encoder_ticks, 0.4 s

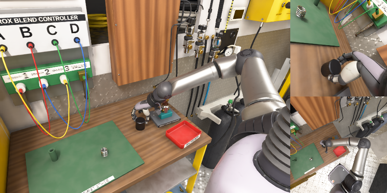R joints 129 60 31 113 -107 -29 41, 505 -200 38, 0 1 -100, 94 34 0, 37, tips 13 13 105, 20 65 105, 5 61 106, -9 36 47. Torso joints 778. Base. Camera 96 239 553, 56 -63 -54, -74 -67 3
3518,2729,2404,3335,832,1716,2509,37,13,13,105,20,65,105,5,61,106,-9,36,47,778,0,0,2048

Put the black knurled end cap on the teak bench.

3515,2727,2402,3334,832,1715,2509,53,13,5,104,20,74,105,5,73,105,-9,35,49,778,0,0,2048
